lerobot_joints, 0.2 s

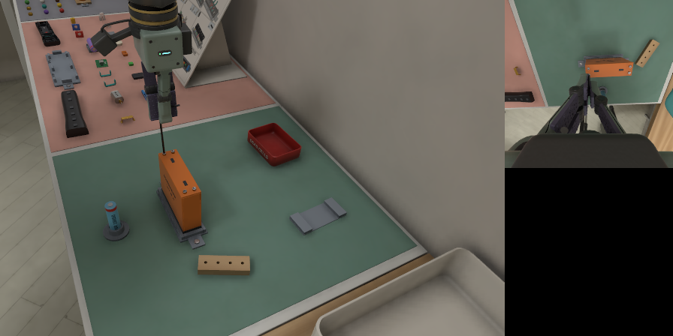R joints -67 104 71 113 70 101 133, 647 55 193, 2 0 -100, -6 -100 0, 2. Torso joints 600. Base. Camera 499 -463 551, 40 63 -66, 88 -47 9
{"j1.pos": -66.7, "j2.pos": 104.5, "j3.pos": 71.1, "j4.pos": 112.7, "j5.pos": 70.0, "j6.pos": 100.5, "j7.pos": 133.0, "grip.pos": 1, "t1.pos": 599.6, "forward.pos": 0.0, "left.pos": 0.0, "turn_left.pos": 0.0}

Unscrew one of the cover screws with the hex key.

{"j1.pos": -66.7, "j2.pos": 104.2, "j3.pos": 71.4, "j4.pos": 112.9, "j5.pos": 70.3, "j6.pos": 100.3, "j7.pos": 133.0, "grip.pos": 0, "t1.pos": 599.6, "forward.pos": -0.2, "left.pos": 0.0, "turn_left.pos": 0.0}
